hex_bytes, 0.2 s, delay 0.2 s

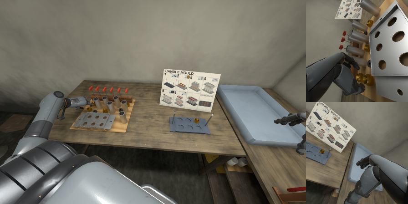R 504 348 182, 1 100 -1, 32 1 95, 96, tips 17 -13 122, 29 106 123, 6 107 125, -18 107 121. L -508 570 530, -19 86 47, -85 10 -52, 28, tips 17 -16 124, 26 -76 125, 6 -44 75, -13 -41 67. Base. Head 27 45. Camera 646, 0 70 71, 100 0 0

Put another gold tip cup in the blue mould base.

8008008008008008000008008008008008008008008008008008008007F8806802800800800B70800800800800800800800800800800800800800800800800800
